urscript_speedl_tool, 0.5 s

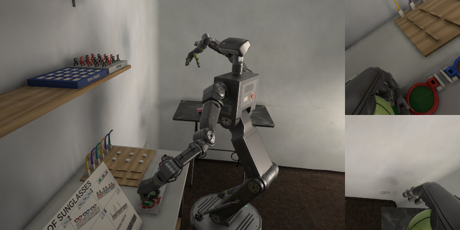R 158 329 2025, 0 100 0, -77 0 64, 96, tips 15 -12 123, 21 106 124, 4 106 125, -13 107 122, -28 104 102. L -96 766 993, 4 99 14, 98 -1 -20, 9, tips 18 -29 106, 18 -62 108, 6 -44 69, -10 -41 61, -21 -40 56. Base. Camera 782, 0 34 94, 100 -1 0

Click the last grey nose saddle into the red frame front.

speedl(in_tool([0.000, 0.000, 0.000, 0.00, 0.00, 0.00]), a=5) # right
rq_move(0) # right
set_thumb([0.000, 0.000, 0.000]) # right
set_index([0.000, 0.000, 0.000]) # right
set_middle([0.000, 0.000, 0.000]) # right
set_ring([0.000, 0.000, 0.000]) # right
set_little([0.000, 0.000, 0.000]) # right
speedl(in_tool([0.000, -0.001, 0.000, 0.00, 0.00, 0.00]), a=5) # left
rq_move(222) # left
set_thumb([0.001, 0.010, 0.004]) # left
set_index([0.000, -0.009, 0.001]) # left
set_middle([0.000, 0.000, 0.000]) # left
set_ring([0.000, 0.000, 0.000]) # left
set_little([0.000, 0.000, 0.000]) # left
set_base([0.000, 0.000, 0.000])
